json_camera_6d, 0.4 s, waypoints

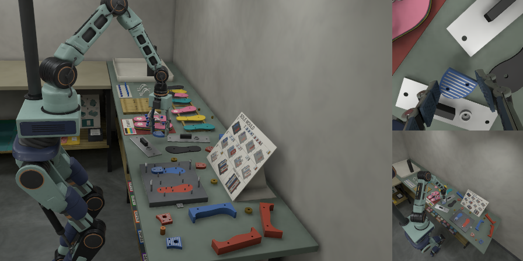R -176 -1 1798, -7 91 41, 93 20 -29, 61. Base. Camera 1559, 8 -91 -41
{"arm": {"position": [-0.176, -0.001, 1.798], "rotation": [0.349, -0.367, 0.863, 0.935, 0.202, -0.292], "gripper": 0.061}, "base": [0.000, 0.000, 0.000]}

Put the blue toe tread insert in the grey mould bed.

{"arm": {"position": [-0.166, -0.028, 1.765], "rotation": [0.169, -0.396, 0.903, 0.983, 0.129, -0.128], "gripper": 0.052}, "base": [0.000, 0.000, 0.000]}
